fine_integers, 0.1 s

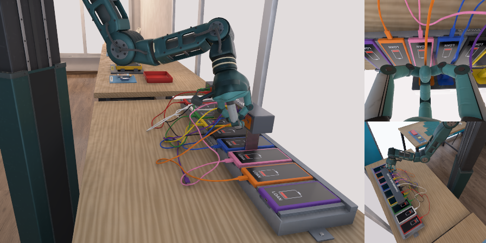R 585 -4 143, 36 24 -90, -4 97 24, 17, tips 0 -13 136, 14 8 137, 19 -11 117. Base. Camera 631 -716 412, -27 89 -36, 95 30 4
58539,-356,14347,2,27517,3414,1747,0,-1261,13623,1400,808,13720,1934,-1117,11678,0,0,0

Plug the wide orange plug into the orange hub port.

59659,342,14655,-66,27386,3787,1838,0,1052,11624,-1736,-1013,10328,1974,-1082,11648,5,0,3
